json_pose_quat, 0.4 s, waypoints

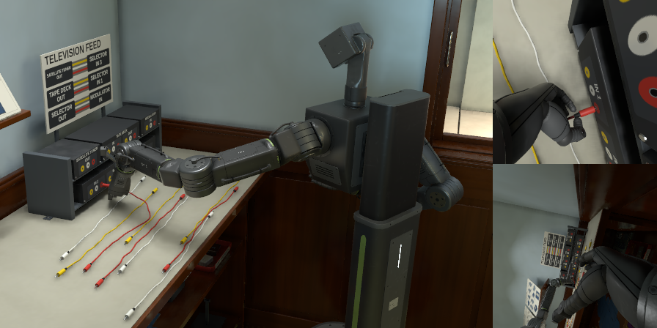R 244 -115 63, 2 86 50, 98 8 -18, 81, tips 13 -11 103, 18 89 104, 4 90 105, -10 90 102, -23 87 86. L 609 508 47, 82 -35 -45, 27 -46 84, 5, tips 15 -27 91, 15 -52 92, 6 -36 62, -8 -34 55, -18 -32 49. Base. Camera -1117 1527 892, 68 -64 -36, -67 -74 3
{"right": {"position": [0.244, -0.115, 0.063], "rotation": [0.668, -0.391, -0.310, -0.553], "gripper": 0.081, "thumb": [0.013, -0.011, 0.103], "index": [0.018, 0.089, 0.104], "middle": [0.004, 0.090, 0.105], "ring": [-0.010, 0.090, 0.102], "little": [-0.023, 0.087, 0.086]}, "left": {"position": [0.609, 0.508, 0.047], "rotation": [0.383, 0.778, 0.348, 0.356], "gripper": 0.005, "thumb": [0.015, -0.027, 0.091], "index": [0.015, -0.052, 0.092], "middle": [0.006, -0.036, 0.062], "ring": [-0.008, -0.034, 0.055], "little": [-0.018, -0.032, 0.049]}, "base": [0.000, 0.000, 0.000]}

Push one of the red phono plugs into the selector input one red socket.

{"right": {"rotation": [0.668, -0.390, -0.310, -0.553], "thumb": [0.013, -0.010, 0.103], "middle": [0.003, 0.090, 0.105], "ring": [-0.011, 0.090, 0.102], "little": [-0.024, 0.088, 0.086]}, "left": {"gripper": 0.000, "thumb": [0.015, -0.029, 0.091], "index": [0.016, -0.043, 0.092], "middle": [0.006, -0.037, 0.062], "ring": [-0.009, -0.034, 0.055], "little": [-0.017, -0.032, 0.049]}, "base": [0.000, -0.001, -0.001]}
